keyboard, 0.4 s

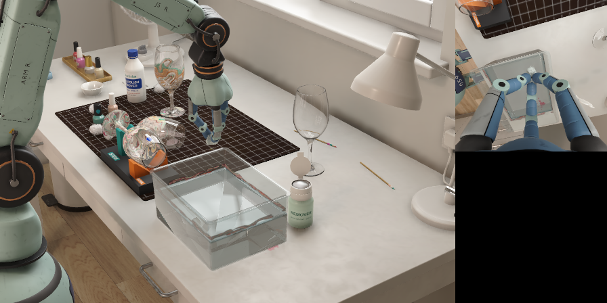R -54 694 1422, 0 99 13, 98 3 -20, 5, tips 0 -9 148, 9 6 149, -9 7 148. Base. Camera 878, -1 46 89, 100 3 0

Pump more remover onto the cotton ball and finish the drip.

> a82 r5 w37 i3 q7 x5 thumb 0 1 -1
